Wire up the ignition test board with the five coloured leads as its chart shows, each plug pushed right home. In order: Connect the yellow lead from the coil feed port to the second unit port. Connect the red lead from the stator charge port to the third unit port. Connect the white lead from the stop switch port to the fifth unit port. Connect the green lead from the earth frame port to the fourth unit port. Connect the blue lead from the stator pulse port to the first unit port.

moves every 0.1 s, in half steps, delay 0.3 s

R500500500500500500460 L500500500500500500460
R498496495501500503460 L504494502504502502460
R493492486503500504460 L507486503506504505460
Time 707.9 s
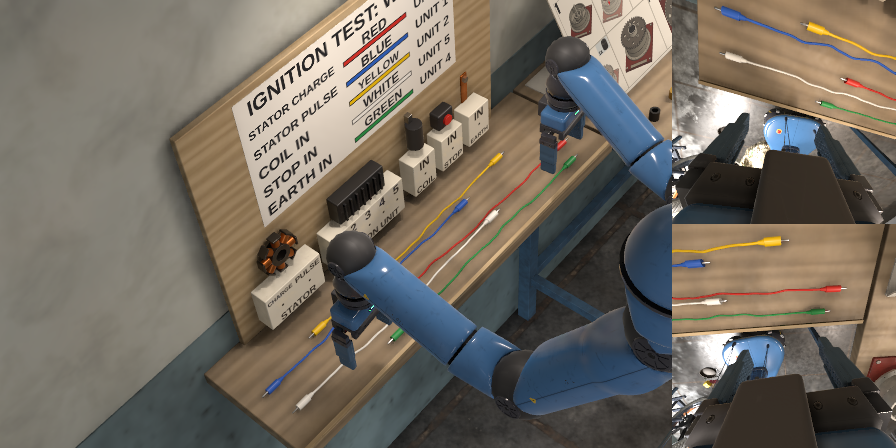C548 R563853594500600500560500580094e607818532 L468853494500600500560500580094e528813444

R487486472506498507500 L515474505513506510500
R481480460508498511500 L523458507521510517460
R477476451509498513500 L527450508525514518460
R475474446508496515500 L531446510526514519462
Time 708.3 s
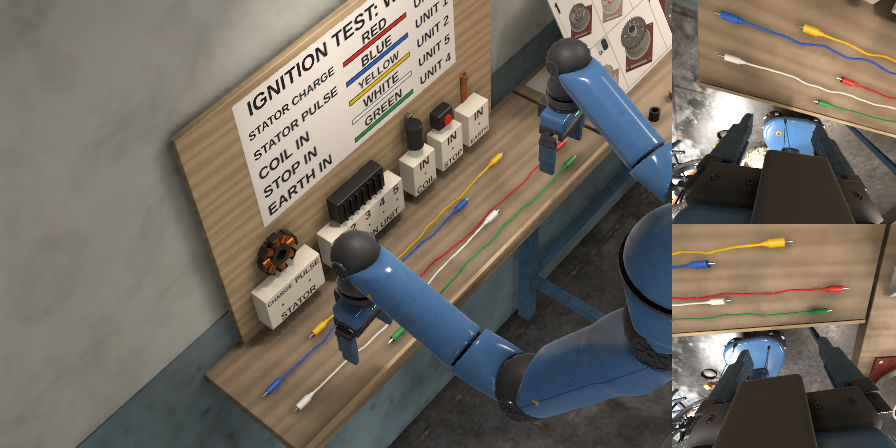C548 R562852592498600502559500580094e607819530 L469851495497600504561499579077e529814444

R473472445508496515500 L530444512527514522500
R472474447510496516460 L530444512527516522500
R472474447510498516460 L530444512528516520500
R472472447508498515461 L532444513528514520500
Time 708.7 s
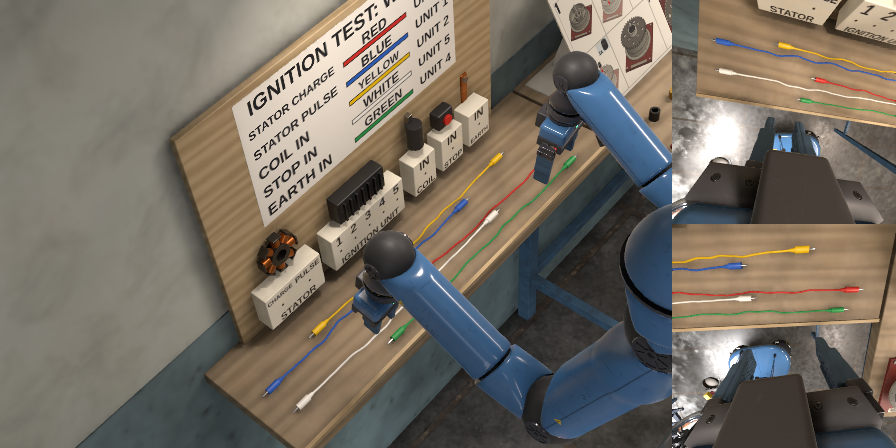C548 R556847581487599509557500582079e610822522 L475840497484596524569494572020e538819437

R472472447508496515500 L532442513527514522500
R472472447509496518500 L532442513527516522500
R473472445509496518500 L532442511530516521500
R473472445510496516500 L534440512530514521500
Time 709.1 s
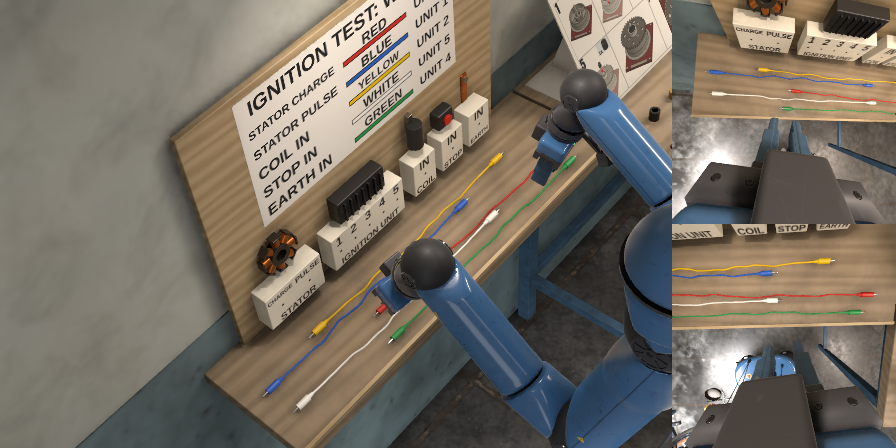C548 R550841569476596516556500583021e615824514 L482827500473585546578492562018e546823430

R473472445510498516500 L534440512527514522500
R472472447508498515500 L532440511527516522500
R474474448508496515500 L531442510528514520500
R475474450508496515500 L531444510526514519500
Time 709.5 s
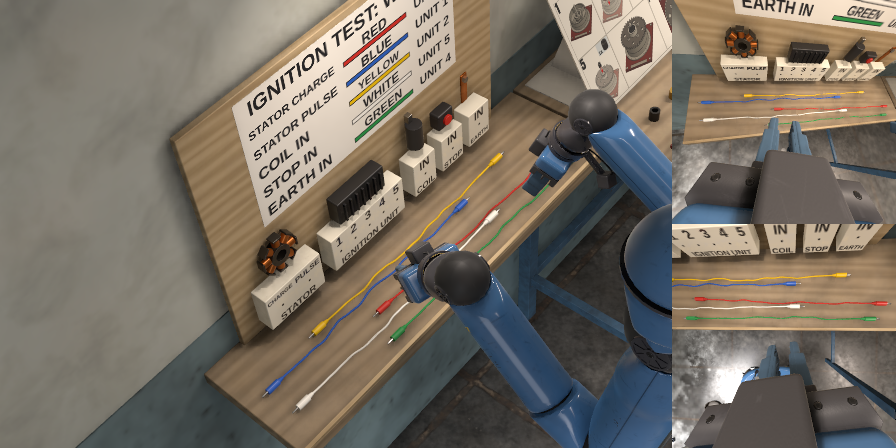C548 R544834557464590523553500585018e620825507 L490814503466567566586494550018e554825423

R480478459507498512500 L528454507521512517500
R484484473505498509500 L518468504515508511500
R492492485 L510482502508504506500
R498498495
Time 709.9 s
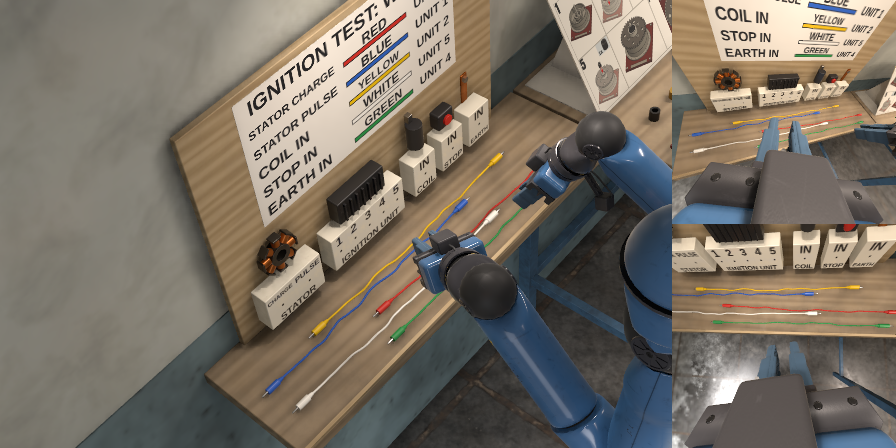C548 R538829546453584528552500586018e624826503 L497801505466547581592499540018e561826417

R500500500500500500500
hold
L500500500
hold
